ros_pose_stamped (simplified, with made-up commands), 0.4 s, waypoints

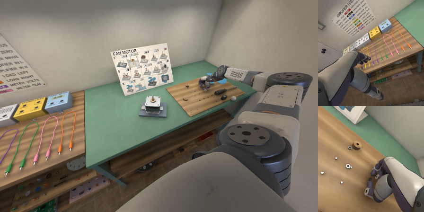R 462 -727 4, 0 0 -100, 98 -20 0, 8, tips 17 30 107, 18 63 108, 7 44 74, -10 40 66, -21 39 59. L 381 400 304, 0 0 -100, -100 0 0, 96, tips 15 12 123, 21 -106 124, 4 -106 125, -13 -107 122, -28 -104 102. Base. Camera 115 -47 529, 55 -40 -73, -59 -81 0
right_pose: {position: {x: 0.4624, y: -0.7268, z: 0.0044}, orientation: {x: -0.774, y: -0.633, z: 0.000, w: 0.002}}
right_gripper: {position: 0.0083}
right_thumb: {thumb_x: 0.0173, thumb_y: 0.0303, thumb_z: 0.1067}
right_index: {index_x: 0.0180, index_y: 0.0633, index_z: 0.1080}
right_middle: {middle_x: 0.0065, middle_y: 0.0439, middle_z: 0.0738}
right_ring: {ring_x: -0.0097, ring_y: 0.0400, ring_z: 0.0657}
right_little: {little_x: -0.0211, little_y: 0.0389, little_z: 0.0594}
left_pose: {position: {x: 0.3805, y: 0.4001, z: 0.3040}, orientation: {x: 0.707, y: -0.707, z: 0.000, w: 0.000}}
left_gripper: {position: 0.0960}
left_thumb: {thumb_x: 0.0151, thumb_y: 0.0120, thumb_z: 0.1231}
left_index: {index_x: 0.0211, index_y: -0.1057, index_z: 0.1242}
left_middle: {middle_x: 0.0040, middle_y: -0.1062, middle_z: 0.1253}
left_ring: {ring_x: -0.0125, ring_y: -0.1069, ring_z: 0.1215}
left_little: {little_x: -0.0281, little_y: -0.1044, little_z: 0.1022}
base: {forward: 0.0000, left: 0.0000, turn_left: 0.000}

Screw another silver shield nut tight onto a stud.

right_pose: {position: {x: 0.4621, y: -0.7269, z: 0.0043}, orientation: {x: -0.771, y: -0.637, z: 0.000, w: 0.002}}
right_gripper: {position: 0.0009}
right_thumb: {thumb_x: 0.0173, thumb_y: 0.0353, thumb_z: 0.1067}
right_index: {index_x: 0.0181, index_y: 0.0583, index_z: 0.1079}
right_middle: {middle_x: 0.0065, middle_y: 0.0434, middle_z: 0.0737}
right_ring: {ring_x: -0.0098, ring_y: 0.0394, ring_z: 0.0657}
right_little: {little_x: -0.0209, little_y: 0.0389, little_z: 0.0594}
left_pose: {position: {x: 0.3800, y: 0.4002, z: 0.3037}, orientation: {x: 0.707, y: -0.707, z: 0.000, w: 0.000}}
base: {forward: 0.0000, left: -0.0001, turn_left: 0.000}
